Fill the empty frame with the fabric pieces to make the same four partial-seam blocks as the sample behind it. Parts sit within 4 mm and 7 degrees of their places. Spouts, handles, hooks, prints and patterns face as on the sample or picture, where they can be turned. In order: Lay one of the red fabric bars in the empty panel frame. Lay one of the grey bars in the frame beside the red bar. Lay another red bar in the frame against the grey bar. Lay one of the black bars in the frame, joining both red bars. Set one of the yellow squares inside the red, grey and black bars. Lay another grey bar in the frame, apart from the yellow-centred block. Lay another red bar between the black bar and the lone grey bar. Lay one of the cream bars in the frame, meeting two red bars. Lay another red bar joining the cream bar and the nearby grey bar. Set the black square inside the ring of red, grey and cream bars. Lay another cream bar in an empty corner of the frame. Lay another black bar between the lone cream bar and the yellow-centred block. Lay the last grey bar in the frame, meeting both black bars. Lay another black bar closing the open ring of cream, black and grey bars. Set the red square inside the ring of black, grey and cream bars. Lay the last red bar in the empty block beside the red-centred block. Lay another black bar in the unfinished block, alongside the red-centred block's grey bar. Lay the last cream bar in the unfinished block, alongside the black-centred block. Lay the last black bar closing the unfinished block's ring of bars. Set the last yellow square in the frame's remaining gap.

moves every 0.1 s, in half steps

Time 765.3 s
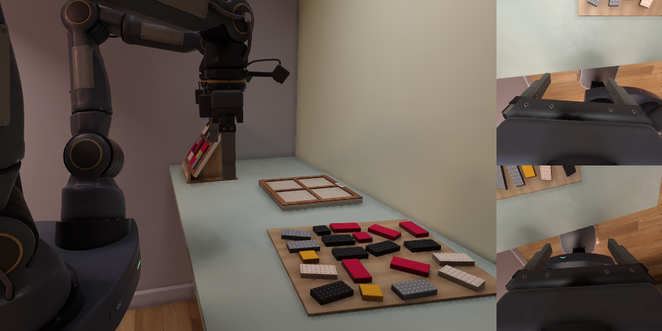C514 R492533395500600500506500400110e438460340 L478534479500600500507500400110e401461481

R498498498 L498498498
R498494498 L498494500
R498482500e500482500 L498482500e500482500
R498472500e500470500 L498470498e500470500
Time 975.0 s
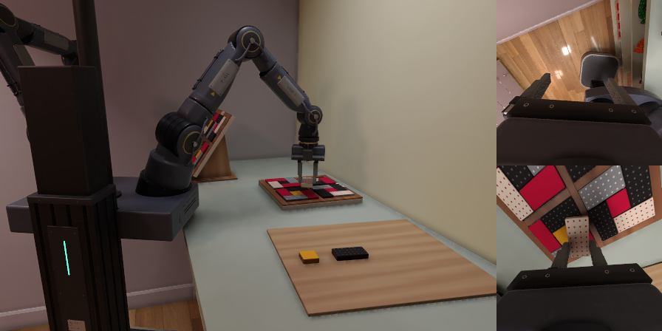C514 R552585547500600500599500483039e498472530 L339529589500600500599500487110e321456514

R515498604500460500500
R513500602500462500500e507532551
R513502604502464500500
R513504602502468498500
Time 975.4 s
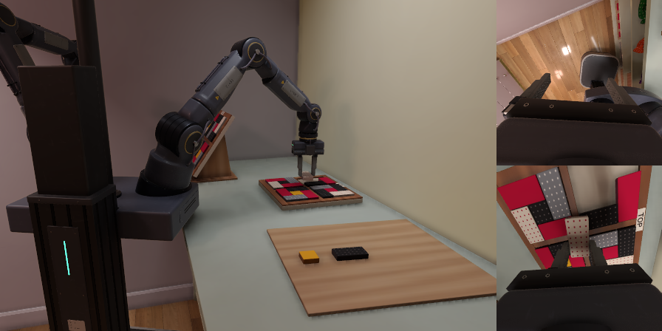C514 R555585570500600500599500511039e501479541 L339528589500600500599500487110e321456514

R514512594500476498500
R511520579500486500500
R505522551502494500500
R502518522
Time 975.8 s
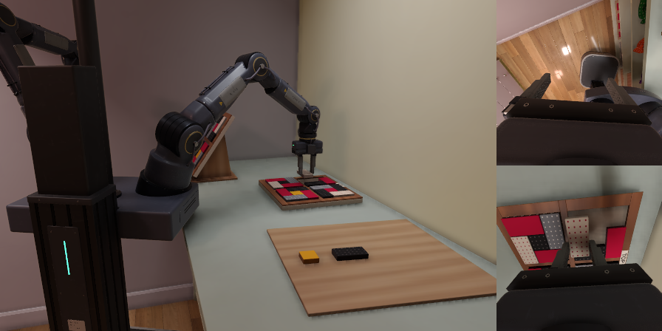C514 R557589587500600500597500524039e503488549 L339529589500600500599500487110e321456514

R500510504
R500504500
hold
hold
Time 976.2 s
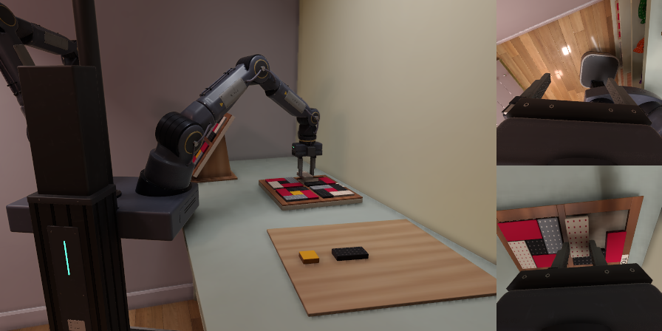C514 R557591588500600501597500524039e504490550 L339528589500600500599500487110e321456514

hold
R498500498
R496504498500498500500
R496508498
R498508498
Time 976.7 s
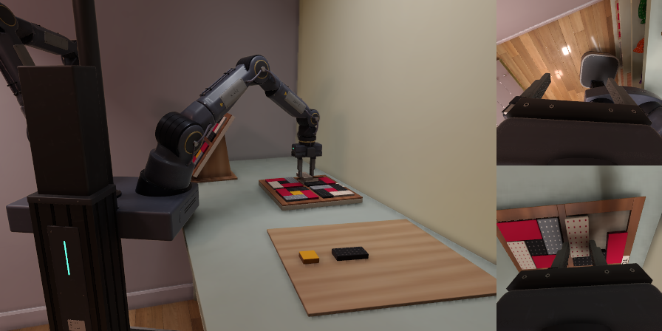C514 R557592588500600500597500525039e504490550 L339528589500600500599500487110e321456514

R498508498
R498508498
R498508498
R498508500
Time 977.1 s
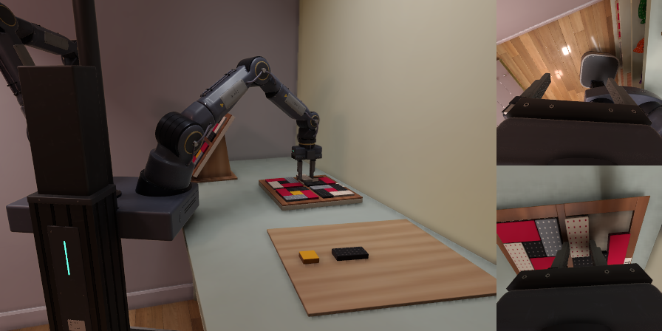C514 R557595588500600500597500525039e504491551 L339528589500600500599500487110e321456514

R498508500
R500508500
R500506498
hold
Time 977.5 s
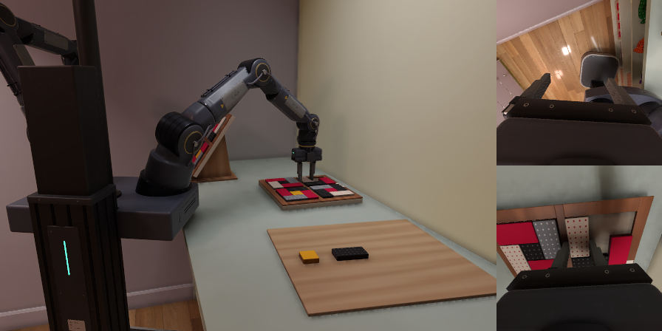C514 R557597588500600500597500525039e505492551 L339528589500600500599500487110e321456514

hold
R498500498500500500510
R498500498500500500505
hold
hold
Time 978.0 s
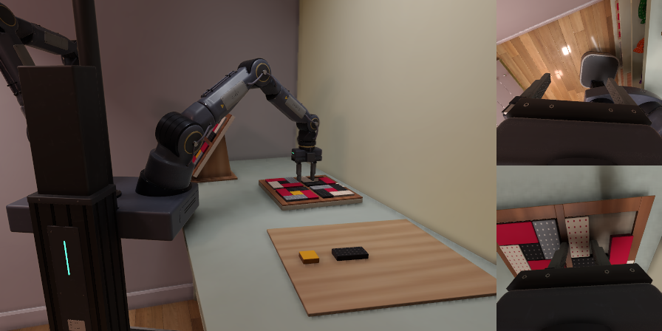C514 R557597588500600500597500525046e505493551 L339529589500600500599500487110e321456514

hold
hold
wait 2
R498482498
R499466490500502500505
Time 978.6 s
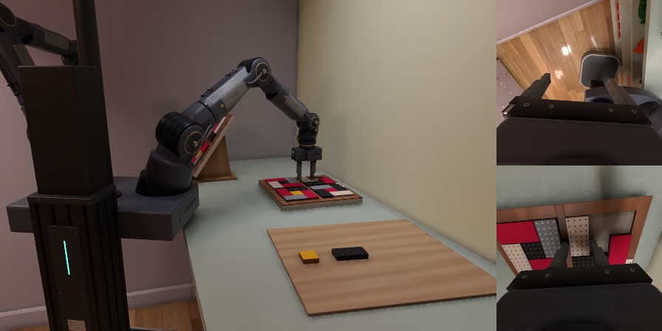C514 R557595588500600500597500524044e505492551 L339528589500600500599500487110e321456514

R500458460500508500500
R499458428500514500500
R501468404500524500500
R499482396500534500500
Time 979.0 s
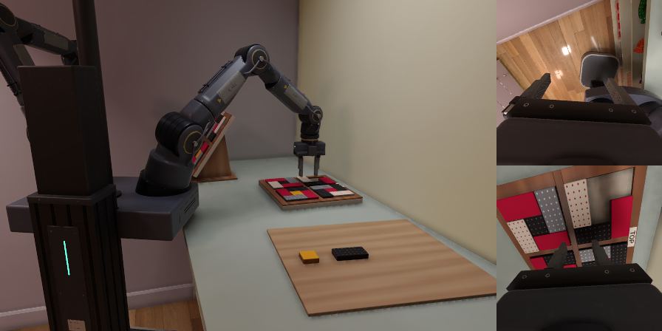C514 R557588572500600500599500511049e503482543 L338528589500600500599500487110e321456514

R499494396500538500500e491468463
R499498396498538500500
R499498396498538500500
R502498394500540500500
